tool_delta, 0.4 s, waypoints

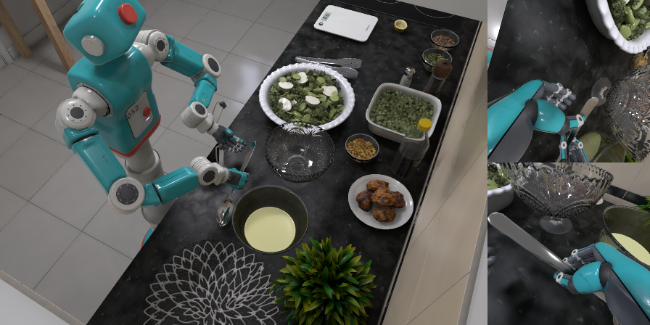R -47 974 644, 13 79 60, 91 14 -38, 0, tips 11 21 82, 14 29 78, 3 29 77, -8 29 75, -18 46 72. L -45 939 733, 83 10 -55, -13 -92 -36, 22, tips 10 -16 82, 14 -47 83, 3 -47 83, -8 -47 81, -19 -47 72. Camera 1936, -4 82 58, 100 4 0

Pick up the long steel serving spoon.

R500500500t500501500i500500501m500500500r500500500l500500500 L501499530494496501493t500498500i500503500m500503500r500503500l501501500
